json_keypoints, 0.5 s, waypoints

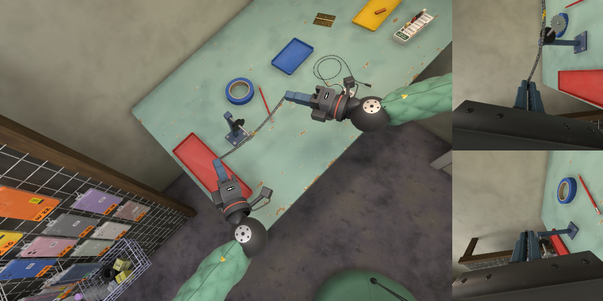R 739 -364 234, 96 24 -15, -10 -20 -97, 5. L 769 -85 238, 89 -42 -16, -6 25 -97, 5. Camera 500 -25 905, 38 -14 -91, -74 -65 -21
{"right": {"points": [624.1, -392.5, 251.8, 740.6, -361.5, 246.8, 738.1, -366.6, 222.0]}, "left": {"points": [661.9, -33.9, 257.2, 768.2, -81.6, 225.9, 769.5, -87.8, 250.1]}}

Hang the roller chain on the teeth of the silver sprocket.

{"right": {"points": [637.6, -391.4, 242.6, 753.8, -360.1, 242.2, 753.3, -364.7, 222.6]}, "left": {"points": [672.1, -32.1, 242.5, 780.5, -80.5, 222.2, 780.1, -85.3, 241.8]}}
